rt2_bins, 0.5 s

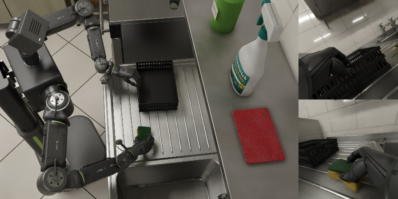R 350 -423 31, 44 66 -61, 89 -41 20, 36, tips 15 12 105, 17 58 105, 3 63 106, -11 61 103, -23 58 92. L 451 -181 77, 37 -56 -74, -64 43 -64, 3, tips 13 -31 104, 17 -48 105, 3 -44 105, -11 -42 102, -23 -45 91. Camera 70 -890 1348, 27 41 -87, 86 -51 2

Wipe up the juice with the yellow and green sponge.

0 128 128 128 128 128 128 75 128 113 129 128 143 129 128 142 129 128 142 129 127 143 127 128 128 128 128 128 128 242 129 141 132 128 118 132 127 125 130 128 128 128 128 128 128
